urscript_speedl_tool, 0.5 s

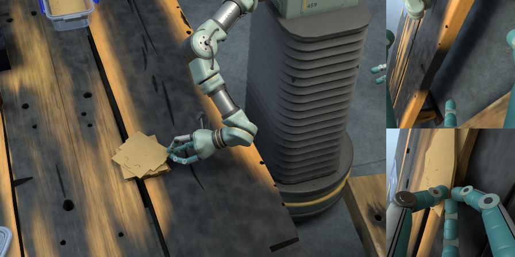R -79 1443 1390, -89 46 9, 45 89 -4, 2, tips 0 -12 146, 6 5 146, -6 4 146. L 564 1268 1490, -86 49 -13, 11 43 89, 142, tips 0 82 147, 71 -41 147, -71 -41 147. Camera 1482, -1 69 72, 100 1 0

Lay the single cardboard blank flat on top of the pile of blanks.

speedl(in_tool([0.000, -0.001, 0.000, 0.01, 0.00, 0.01]), a=5) # right
rq_move(255) # right
set_thumb([0.000, 0.000, 0.000]) # right
set_index([0.000, 0.000, 0.000]) # right
set_middle([0.000, 0.000, 0.000]) # right
speedl(in_tool([0.000, 0.000, 0.000, 0.00, 0.00, 0.00]), a=5) # left
rq_move(0) # left
set_thumb([0.000, 0.000, 0.000]) # left
set_index([0.000, 0.000, 0.000]) # left
set_middle([0.000, 0.000, 0.000]) # left
